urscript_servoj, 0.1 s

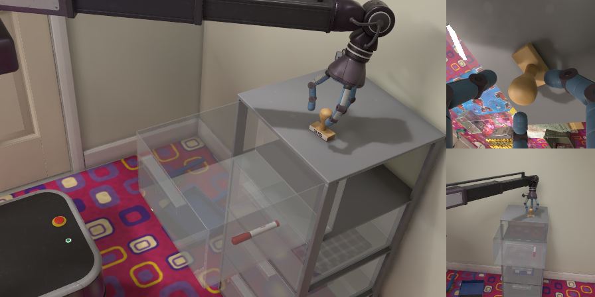R joints 35 260 260 -12 -106 23, 752 -551 283, -34 0 -94, 47 -86 -17, 59, tips 0 -38 147, 32 19 147, -33 19 147. Torso joints 699. Camera -43 -1296 1031, 43 64 -64, 86 -51 7
servoj([0.6113, 0.260, 0.260, -0.2057, -1.8538, 0.4019])
rq_move(149)
set_thumb([0.000, -0.038, 0.147])
set_index([0.032, 0.019, 0.147])
set_middle([-0.033, 0.019, 0.147])
set_torso([0.699])

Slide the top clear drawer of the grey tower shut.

servoj([0.6080, 0.256, 0.256, -0.2048, -1.8544, 0.4053])
rq_move(132)
set_thumb([0.000, -0.044, 0.147])
set_index([0.038, 0.022, 0.147])
set_middle([-0.038, 0.022, 0.147])
